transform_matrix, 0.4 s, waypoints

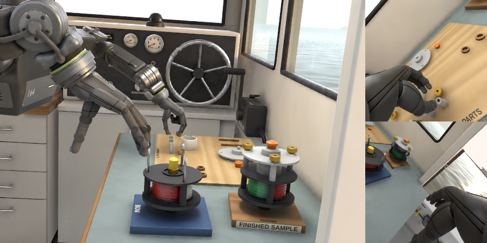R 423 -439 269, 0 1 -100, 94 34 0, 81, tips 13 -10 103, 18 89 104, 3 90 105, -11 90 102, -24 88 86. L 417 381 88, -1 0 -100, -99 -17 1, 22, tips 13 -22 105, 20 -57 105, 5 -57 106, -8 -34 56, -18 -33 51. Base. Camera 596 -1068 467, -10 97 -23, 99 12 7
right matrix: -0.339 0.941 -0.002 0.423 0.941 0.339 0.005 -0.439 0.005 0.000 -1.000 0.269; gripper: 0.081; thumb: 0.013 -0.010 0.103; index: 0.018 0.089 0.104; middle: 0.003 0.090 0.105; ring: -0.011 0.090 0.102; little: -0.024 0.088 0.086
left matrix: 0.166 -0.986 -0.007 0.417 -0.986 -0.166 -0.004 0.381 0.002 0.008 -1.000 0.088; gripper: 0.022; thumb: 0.013 -0.022 0.105; index: 0.020 -0.057 0.105; middle: 0.005 -0.057 0.106; ring: -0.008 -0.034 0.056; little: -0.018 -0.033 0.051
base: 0.000 0.000 0.000

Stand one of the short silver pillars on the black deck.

right matrix: -0.339 0.941 -0.002 0.423 0.941 0.339 0.005 -0.439 0.006 0.000 -1.000 0.269
left matrix: 0.175 -0.985 -0.001 0.417 -0.985 -0.175 0.001 0.382 -0.001 0.001 -1.000 0.060; thumb: 0.013 -0.024 0.105; index: 0.020 -0.056 0.105; middle: 0.005 -0.055 0.106
